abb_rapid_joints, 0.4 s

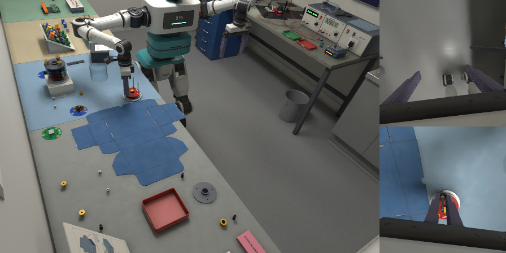R joints 76 85 -74 114 -90 92 -46, 370 -422 47, 0 0 -100, -97 26 0, 17. L joints 122 29 -103 81 -63 97 -129, 490 155 235, 0 0 -100, 0 -100 0, 128. Torso joints 295. Base. Camera 1536 -821 948, -59 44 -68, 50 86 11
T_ROB_R: MoveAbsJ [76.1,84.9,-74.2,113.6,-90.2,92.2,-46.4], vmax, fine, tool0;
T_ROB_R: g_MoveTo 17.4;
T_ROB_L: MoveAbsJ [122.2,29.0,-103.0,81.3,-62.9,97.5,-129.0], vmax, fine, tool0;
T_ROB_L: g_MoveTo 128.0;
Set_torso [295.3];
Set_base [0.0,0.0,0.0];

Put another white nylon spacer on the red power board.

T_ROB_R: MoveAbsJ [76.8,84.8,-73.4,113.5,-89.5,93.6,-46.4], vmax, fine, tool0;
T_ROB_R: g_MoveTo 24.5;
